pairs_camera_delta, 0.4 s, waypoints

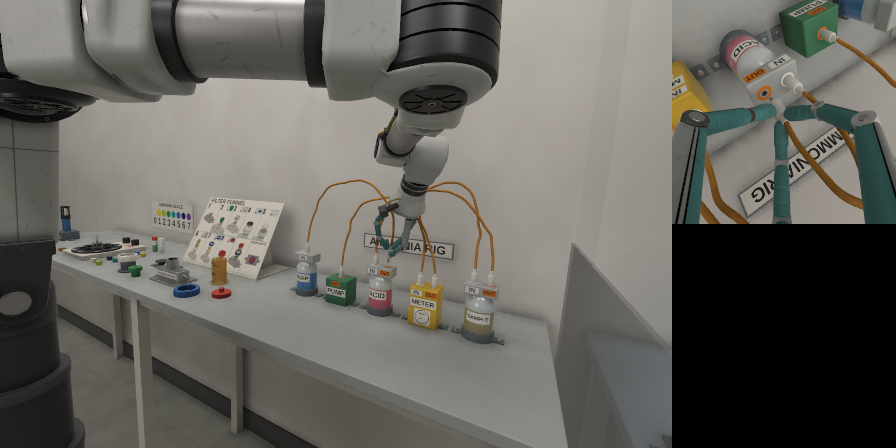R 145 63 832, -12 70 71, -11 -72 69, 9, tips 0 -17 200, 8 2 196, -7 1 195. Base. Camera 358, 3 -99 -14

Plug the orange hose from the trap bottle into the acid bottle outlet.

position x=-2 y=+3 z=+4 rotation rx=-6.6 ry=+0.2 rz=-3.9 grip=+2 thumb thumb_x=+0 thumb_y=+4 thumb_z=-1 index index_x=-19 index_y=-5 index_z=-8 middle middle_x=+18 middle_y=-3 middle_z=-8
